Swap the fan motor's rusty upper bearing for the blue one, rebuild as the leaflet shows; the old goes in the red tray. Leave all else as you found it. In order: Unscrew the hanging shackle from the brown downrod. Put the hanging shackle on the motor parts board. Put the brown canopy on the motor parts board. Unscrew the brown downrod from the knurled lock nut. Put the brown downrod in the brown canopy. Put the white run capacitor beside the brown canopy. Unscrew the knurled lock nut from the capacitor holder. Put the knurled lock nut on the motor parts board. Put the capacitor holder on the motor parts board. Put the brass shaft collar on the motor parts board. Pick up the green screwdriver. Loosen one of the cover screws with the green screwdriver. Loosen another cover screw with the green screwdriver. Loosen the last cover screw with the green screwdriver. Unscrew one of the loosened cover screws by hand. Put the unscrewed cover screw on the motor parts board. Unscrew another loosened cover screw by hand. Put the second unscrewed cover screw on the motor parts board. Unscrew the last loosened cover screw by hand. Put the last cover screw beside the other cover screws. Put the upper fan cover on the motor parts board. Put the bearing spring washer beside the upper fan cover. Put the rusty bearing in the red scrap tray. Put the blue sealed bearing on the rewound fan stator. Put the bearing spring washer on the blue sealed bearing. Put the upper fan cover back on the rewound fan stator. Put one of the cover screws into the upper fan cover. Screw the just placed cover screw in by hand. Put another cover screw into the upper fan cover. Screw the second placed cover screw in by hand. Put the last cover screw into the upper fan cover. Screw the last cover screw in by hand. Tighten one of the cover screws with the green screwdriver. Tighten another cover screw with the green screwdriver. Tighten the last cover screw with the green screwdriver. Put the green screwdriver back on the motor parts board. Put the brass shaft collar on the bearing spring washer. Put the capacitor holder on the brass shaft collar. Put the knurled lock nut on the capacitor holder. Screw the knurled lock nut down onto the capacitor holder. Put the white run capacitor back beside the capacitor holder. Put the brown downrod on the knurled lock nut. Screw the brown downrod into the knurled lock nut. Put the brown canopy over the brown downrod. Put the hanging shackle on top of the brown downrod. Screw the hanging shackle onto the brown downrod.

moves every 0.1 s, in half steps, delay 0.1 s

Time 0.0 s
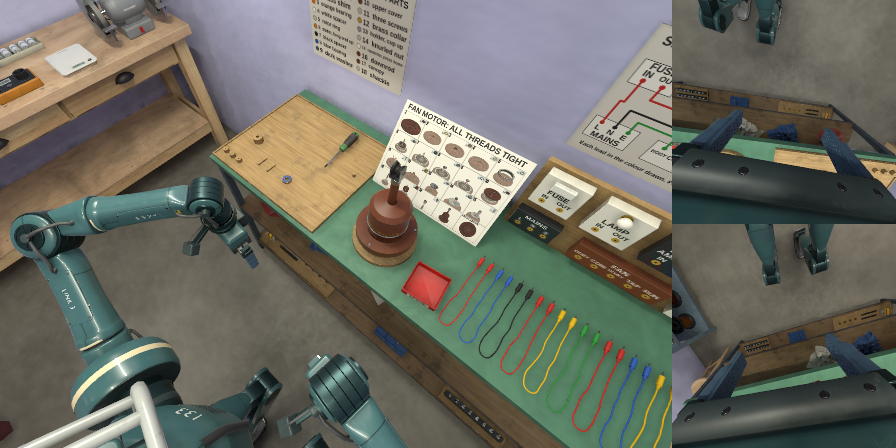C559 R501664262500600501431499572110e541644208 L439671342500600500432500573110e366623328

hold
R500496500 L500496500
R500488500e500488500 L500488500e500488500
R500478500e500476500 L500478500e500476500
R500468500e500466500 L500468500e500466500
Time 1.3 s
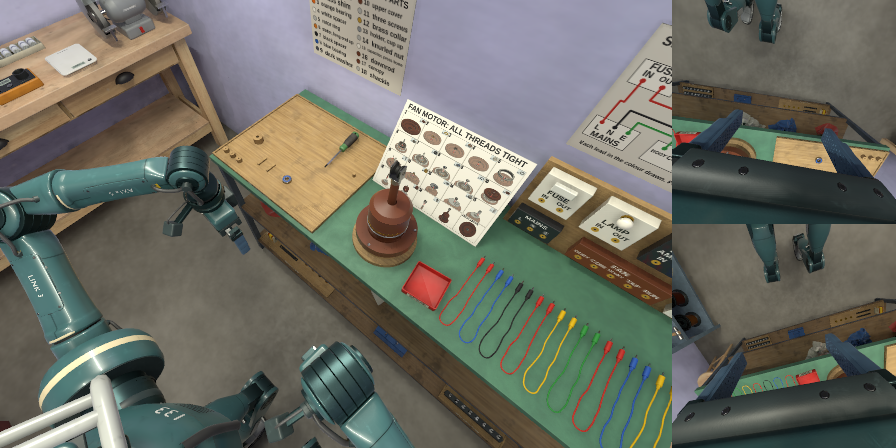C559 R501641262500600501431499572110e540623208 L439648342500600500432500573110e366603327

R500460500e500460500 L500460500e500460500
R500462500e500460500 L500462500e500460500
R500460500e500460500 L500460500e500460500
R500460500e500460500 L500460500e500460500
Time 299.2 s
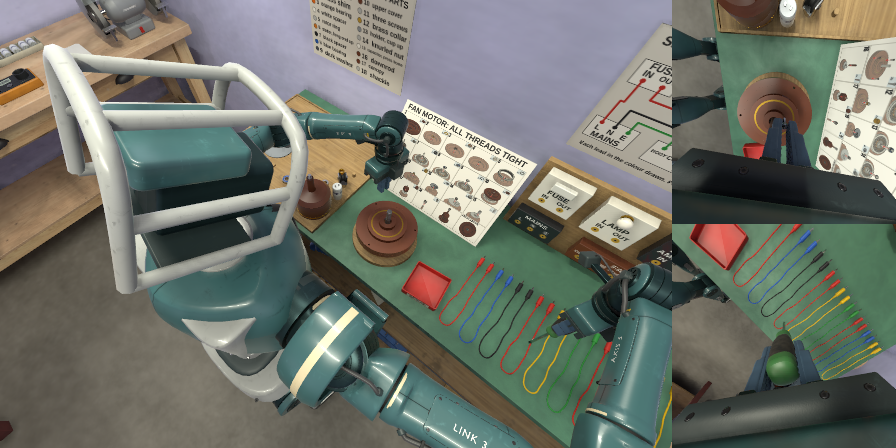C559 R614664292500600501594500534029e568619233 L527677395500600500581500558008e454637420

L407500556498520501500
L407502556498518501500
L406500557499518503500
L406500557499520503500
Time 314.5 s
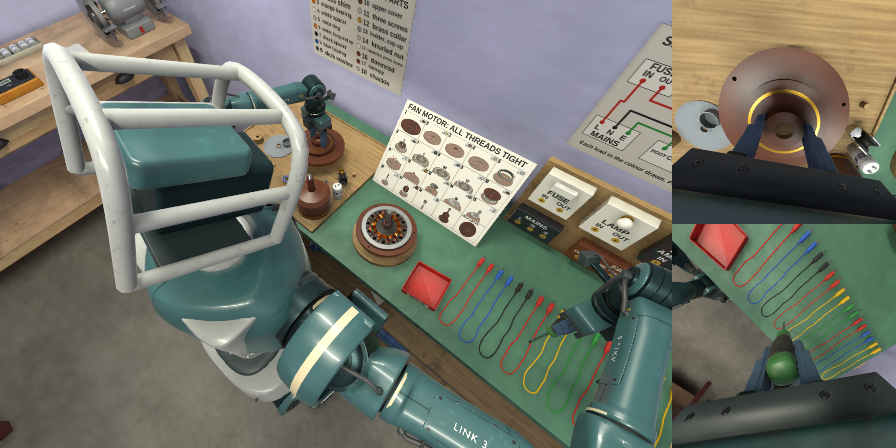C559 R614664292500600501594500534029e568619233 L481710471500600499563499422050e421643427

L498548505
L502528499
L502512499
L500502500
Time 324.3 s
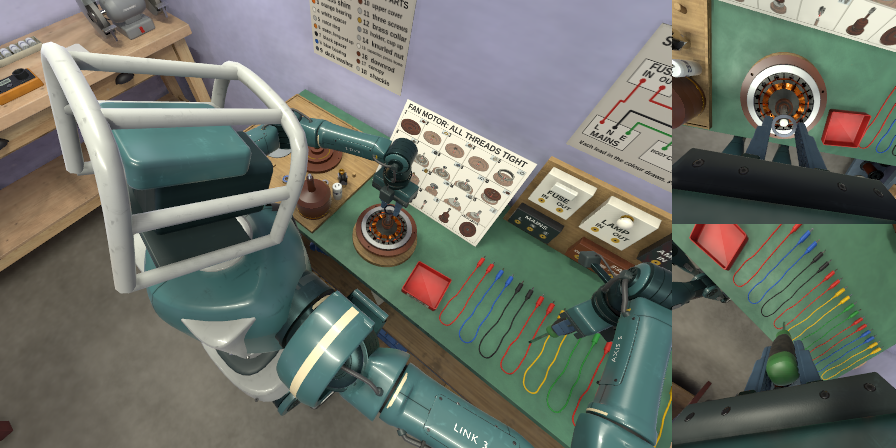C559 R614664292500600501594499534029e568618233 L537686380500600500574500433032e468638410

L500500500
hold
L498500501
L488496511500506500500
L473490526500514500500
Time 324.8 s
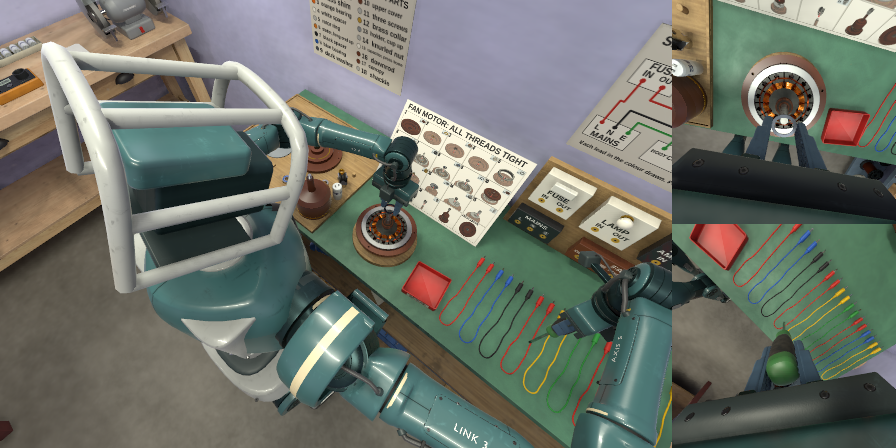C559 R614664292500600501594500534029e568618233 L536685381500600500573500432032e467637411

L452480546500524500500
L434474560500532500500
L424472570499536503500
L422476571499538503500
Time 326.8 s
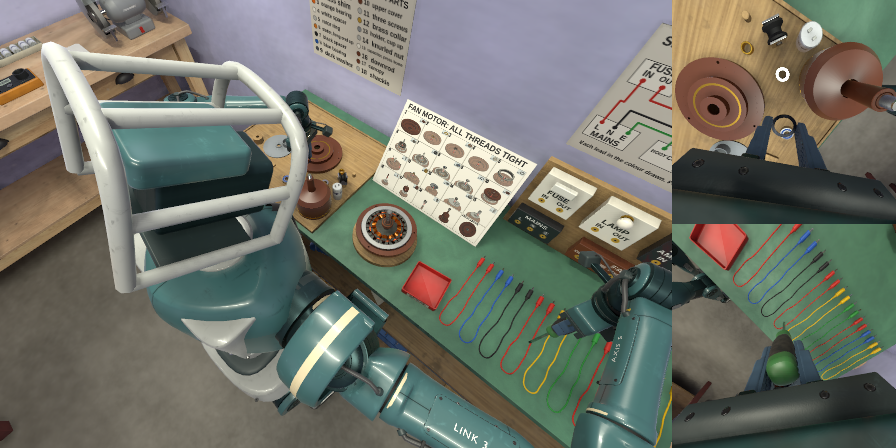C559 R614664292500600501594499534029e568618233 L473706439499600499445499416032e399638426

L502602499502532499500
L500590500500524500500
L499572498500514500500
L500554500
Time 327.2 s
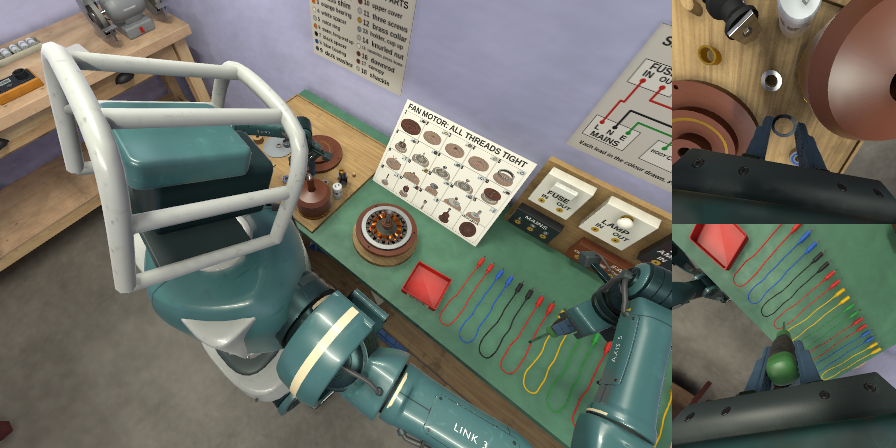C559 R614664292500600501594500534029e568618233 L473722438499600500434499425032e402646425

L500532500
L500516500
L500506500
hold
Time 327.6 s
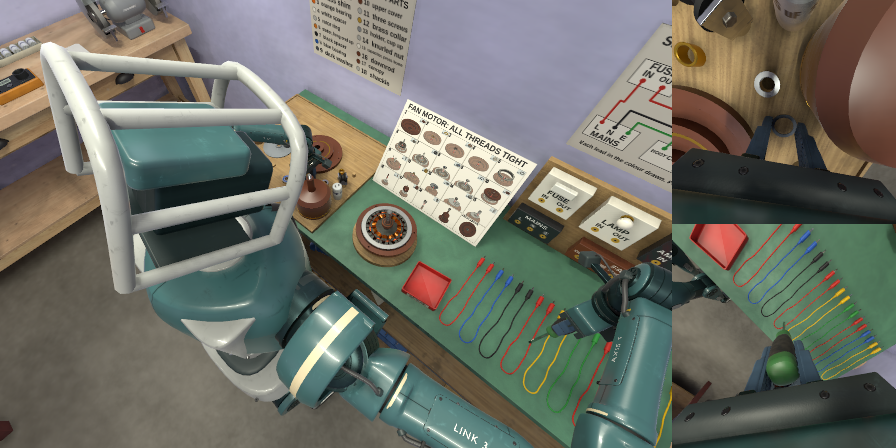C559 R614664292500600501594499534029e568618233 L473726439500600500433500425032e403647424

hold
L500506500500500500514
L500506500500500500509
hold
hold
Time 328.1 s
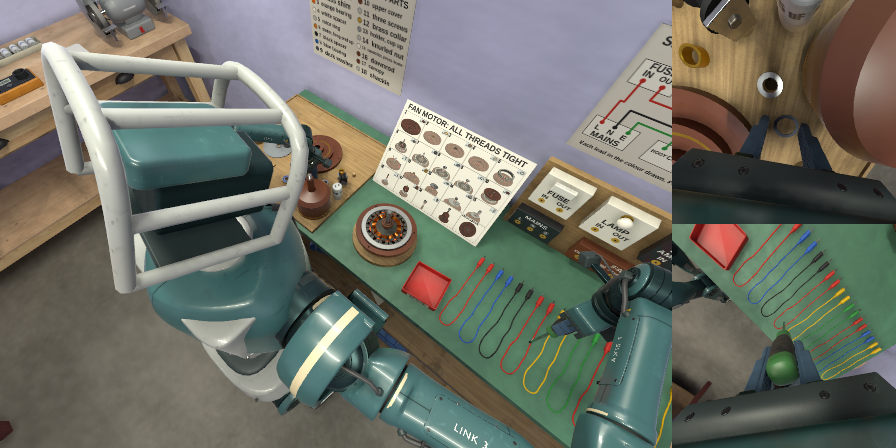C559 R614664292500600501594500534029e568618233 L473726439500600501433501425040e403647424

L495500496
L495490496
L499478498500498500505
L500466500
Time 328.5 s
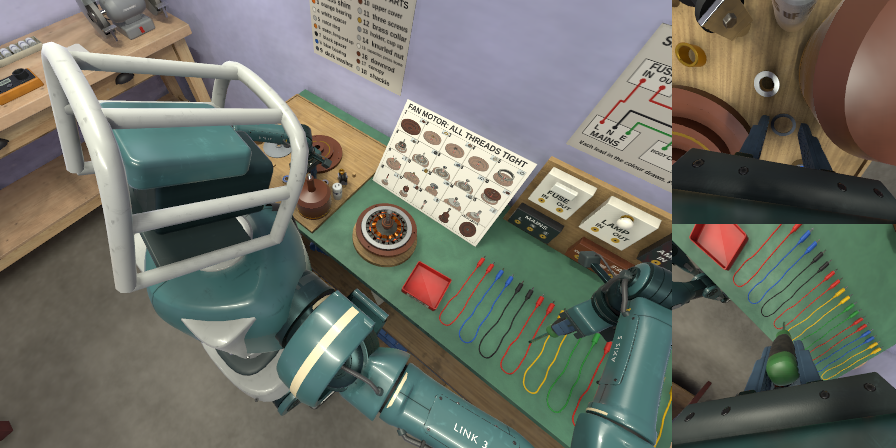C559 R614664292500600501594500534029e568618233 L473724438500600500434500425046e403646424

L500450500499498498500
L502426499496496497500e488468507
L503408501496494497500e483460507
L502398499496494497500
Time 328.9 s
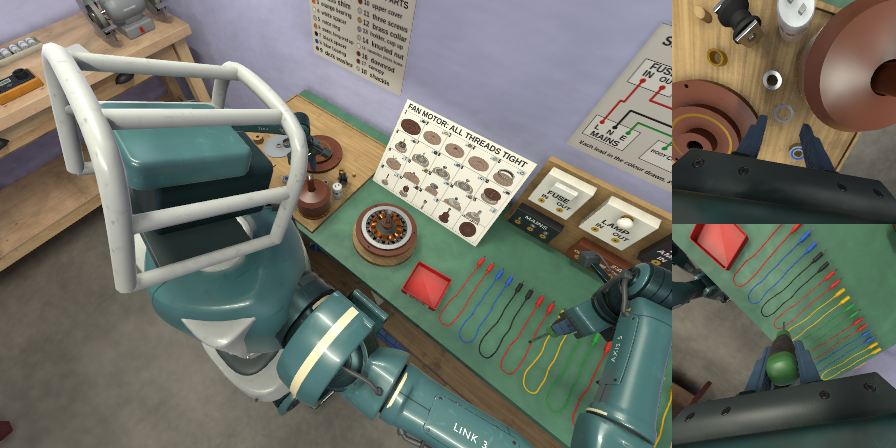C559 R614664292500600501594500534029e568619233 L473707438502600499436500423046e399640426

L502396499496494497500
L500394500496492497500
L504404495496492497500
L517416484495494496500
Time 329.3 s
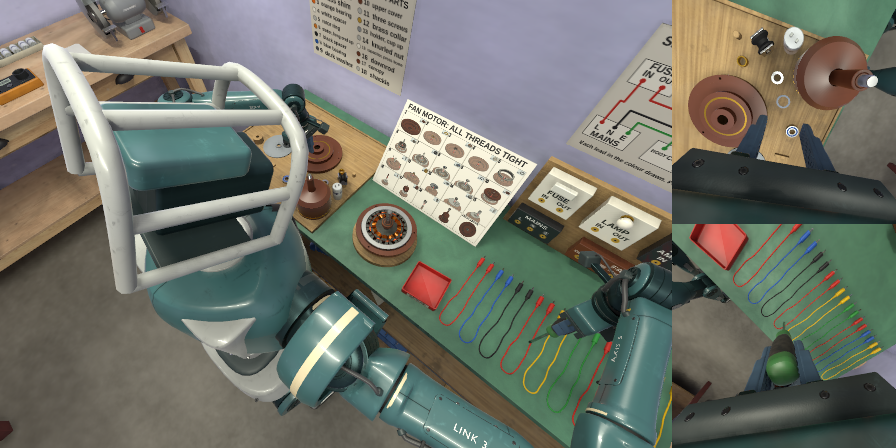C559 R614664292500600501594499534029e568619233 L474685437505600496440500420046e397633426

L535442468495494496500
L557472449498494496500
L573490437498494496500
L578498429496492497500
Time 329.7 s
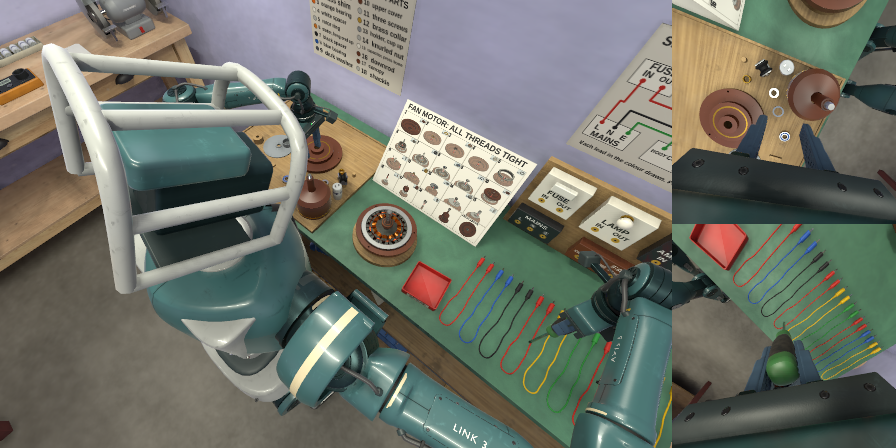C559 R614664292500600501594499534029e568619233 L484679428508600495443500418046e406633428

L578500429496492497500e572506507
L579502427497494495500e574504504
L580500428497494495500e579506499
L578500429497494495500e579506495
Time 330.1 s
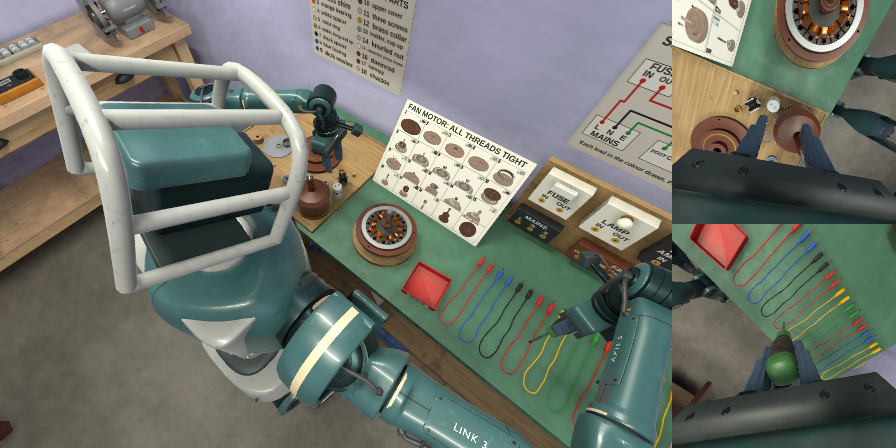C559 R614664292500600501594500534029e568619233 L502679412511599493448500415046e422634429

L578500429497492495500
L580502428497492495500
L578508429497494495500
L576518430497494495500
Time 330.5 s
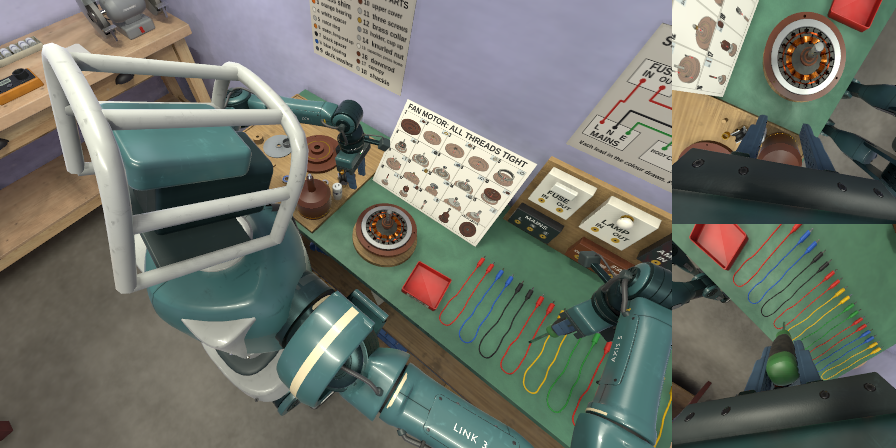C559 R614664292500600501594499534029e568619233 L519680397514599492453500412046e440636426

L574526431497494495500
L574528434499494494500
L566524440500494496500
L547516457498496496500
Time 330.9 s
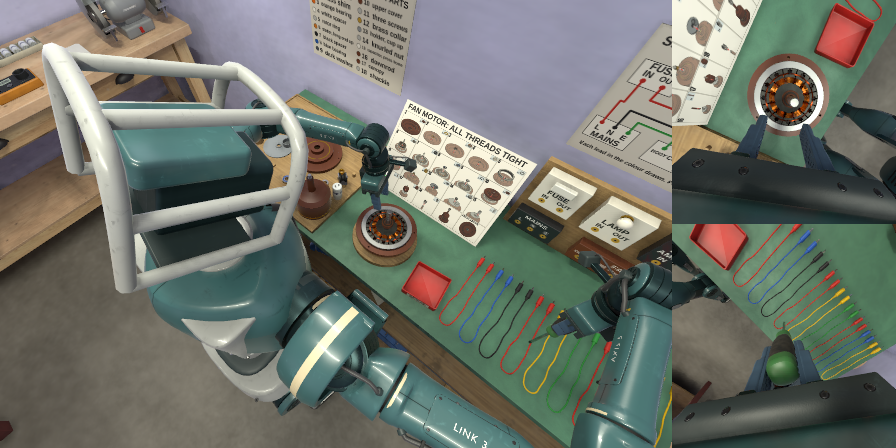C559 R614664292500600501594499534029e568619233 L534685383517598492457500410046e456639418

L526510477
L509504491499498498500
hold
hold
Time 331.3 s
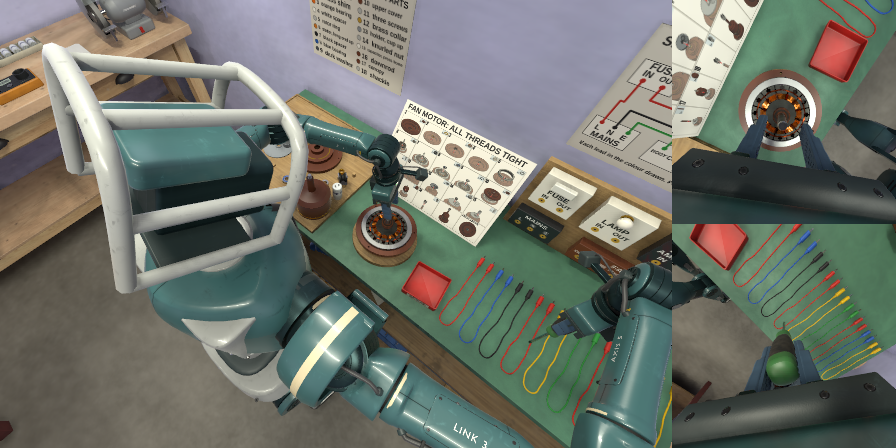C559 R614664292500600501594500534029e568619233 L538686380519598491458500409046e460640416

hold
hold
L501510502
L501524502
L498544501
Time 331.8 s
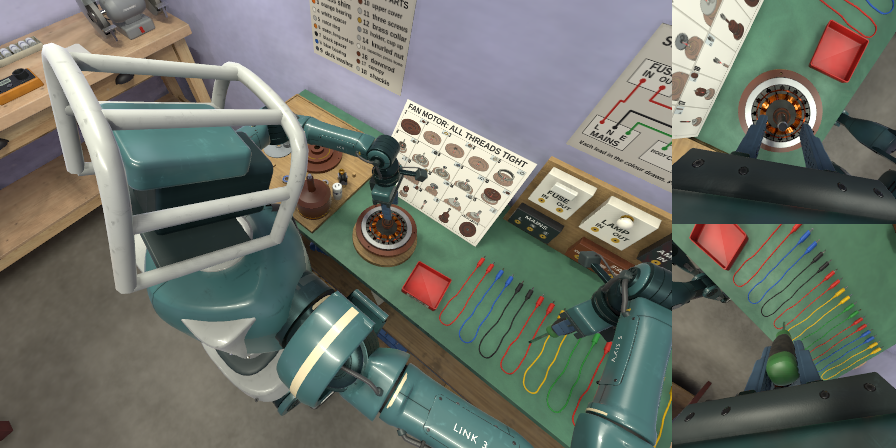C559 R614664292500600501594499534029e568619233 L538690380519598491458500409046e459641416

L498560501
L500568500
L500564500
L500544500
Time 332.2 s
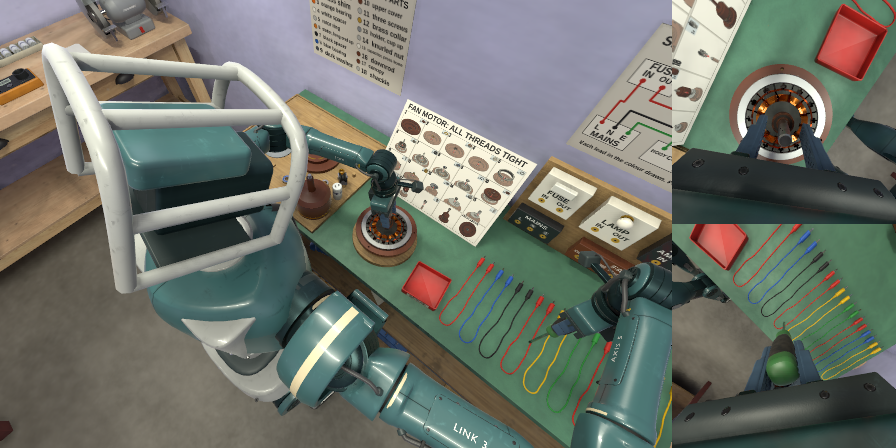C559 R614664292500600501594500534029e568619233 L538704380518598491458500409046e458647414

L499524498
L500510500
hold
hold
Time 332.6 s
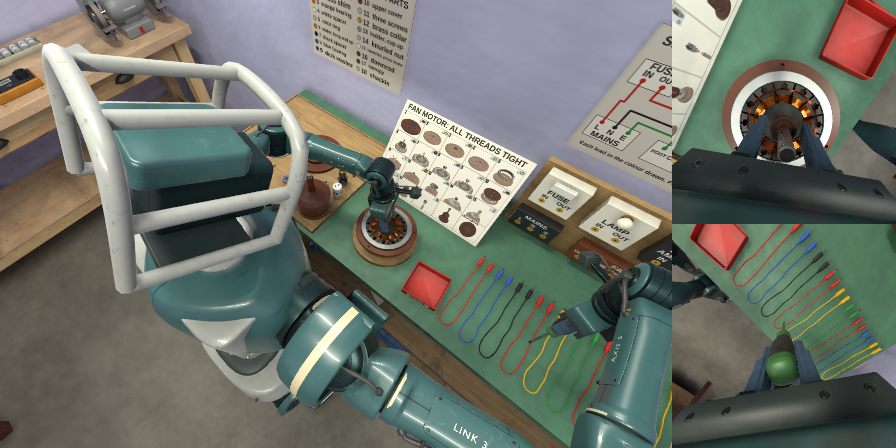C559 R614664292500600501594499534029e568619233 L538706380519598491458500409046e458649414

L500500500500500500482
hold
hold
hold
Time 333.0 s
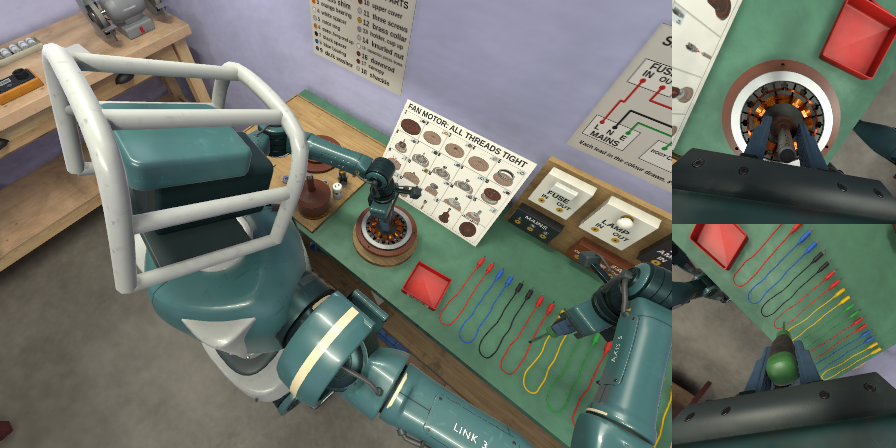C559 R614664292500600501594500534029e568619233 L538706380519598491458500409034e458649414

L500498500
L500492500500500500492
L500482500
L500462500
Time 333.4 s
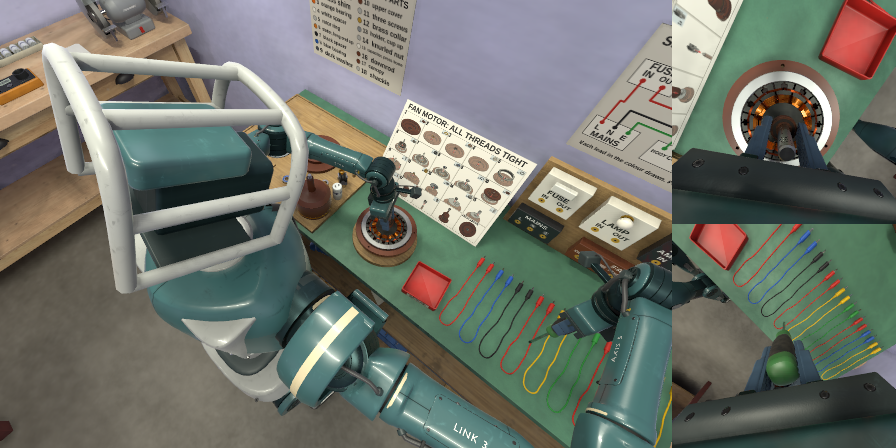C559 R614664292500600501594500534029e568619233 L538703380519598491458500409033e458648414

L500442500
L500428500
L500428500
L500442500
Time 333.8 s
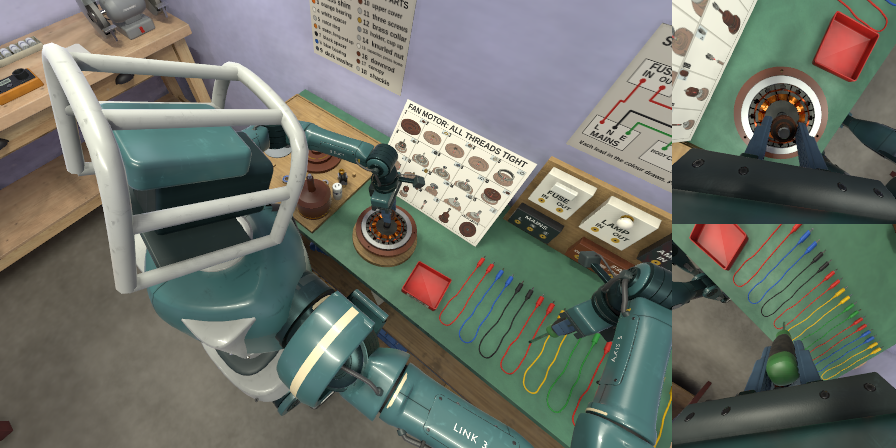C559 R614664292500600501594500534029e568619233 L538690380519598491458500409033e459641416

L500462500
L500480500
hold
hold
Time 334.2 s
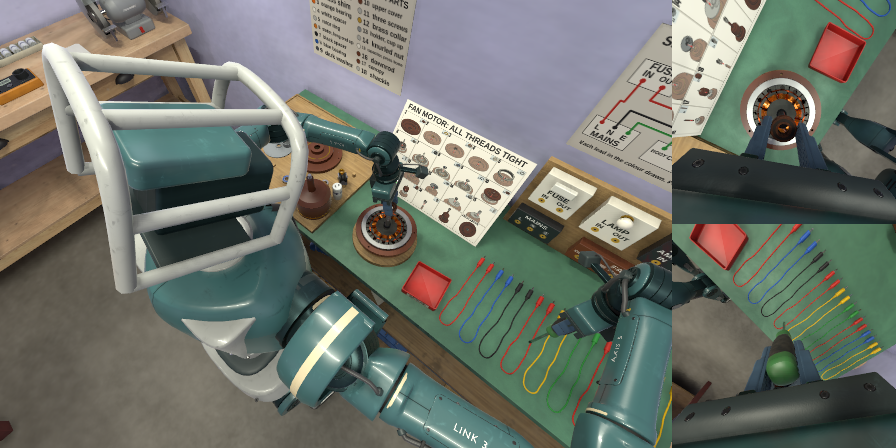C559 R614664292500600501594500534029e568619233 L538684380519598491458500409033e459639416

hold
L507494487500502500500
L516484471
L530470450500504500500
L539464432500506500500
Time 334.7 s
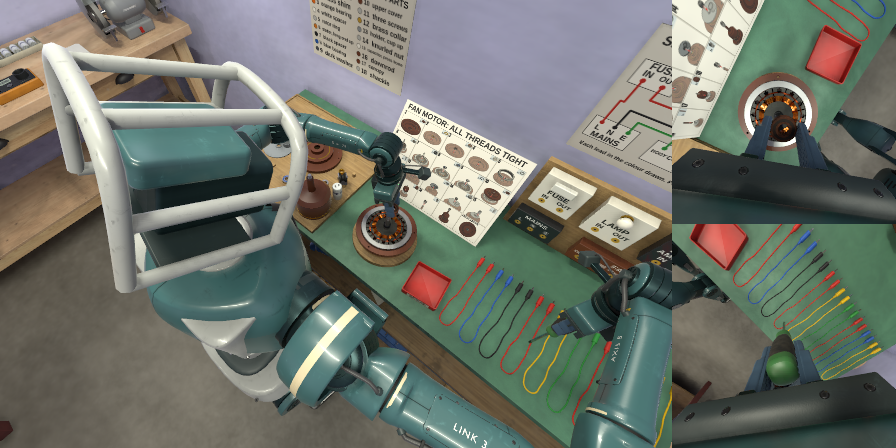C559 R614664292500600501594499534029e568619233 L541681374518598491456499410033e465637413

L544472420502506499500
L546486417502508499500
L545506422500508500500
L538526430500506500500
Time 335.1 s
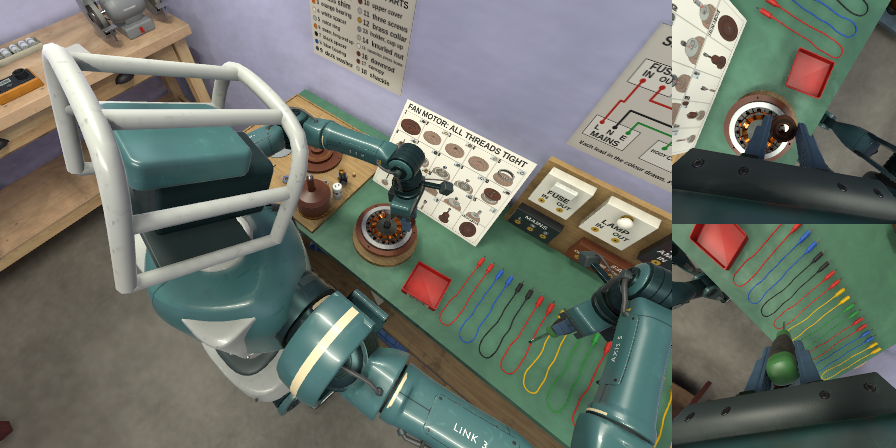C559 R614664292500600501594499534029e568619233 L550678359518598490452500412033e478634401

L529554444499506498500
L521576459499506498500
L517592468499508498500
L516594471499508498500
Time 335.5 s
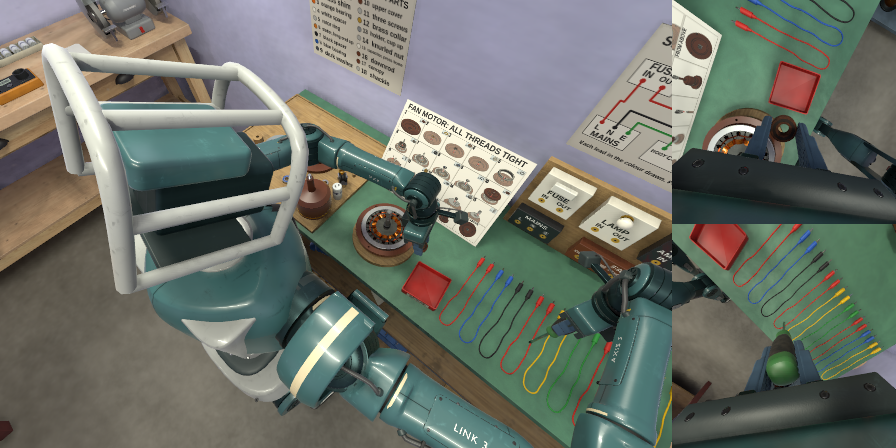C559 R614664292500600501594499534029e568619233 L556693347517598489447500415033e483641392

L516592471500506500500
L515586472500506500500
L513568477
L508544485499504498500
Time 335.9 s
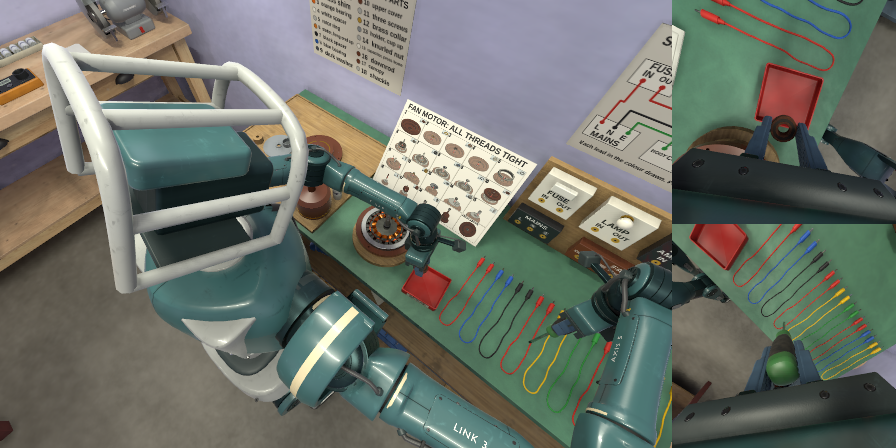C559 R614664292500600501594499534029e568619233 L559712341516598488444499417033e485649383

L503522494
hold
hold
hold
